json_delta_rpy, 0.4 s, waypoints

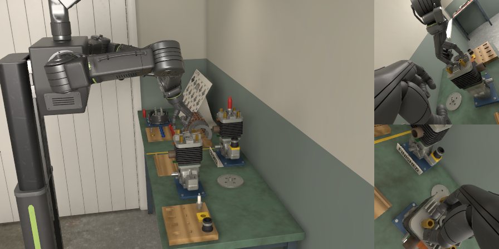R 454 34 246, -29 -4 -95, 95 13 -30, 11, tips 13 22 105, 14 55 105, 6 36 58, -8 34 50, -18 32 46. L 447 228 313, 12 -29 -95, -35 88 -31, 18, tips 14 -18 90, 14 -60 91, 5 -36 62, -8 -34 55, -18 -32 50. Base. Camera 230 -1392 776, 17 93 -34, 98 -18 -2

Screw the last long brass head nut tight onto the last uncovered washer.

{"right": {"position": {"x": -0.7, "y": 2.5, "z": -0.4}, "rotation": {"roll": 0.2, "pitch": -0.3, "yaw": 57.8}, "thumb": {"thumb_x": 0.1, "thumb_y": -0.5, "thumb_z": 0.2}, "index": {"index_x": -0.3, "index_y": 0.3, "index_z": 0.0}, "middle": {"middle_x": -0.7, "middle_y": 0.1, "middle_z": 4.3}, "ring": {"ring_x": 0.0, "ring_y": 0.0, "ring_z": 3.3}, "little": {"little_x": 0.4, "little_y": 0.4, "little_z": 2.0}}, "left": {"position": {"x": 0.0, "y": 0.3, "z": 0.0}, "grip": 0.23, "thumb": {"thumb_x": 0.0, "thumb_y": 0.1, "thumb_z": 0.0}, "index": {"index_x": 0.1, "index_y": 0.3, "index_z": -0.1}, "middle": {"middle_x": 0.0, "middle_y": -0.1, "middle_z": -0.4}, "ring": {"ring_x": 0.0, "ring_y": -0.1, "ring_z": 0.0}, "little": {"little_x": 0.8, "little_y": -0.2, "little_z": 0.4}}}
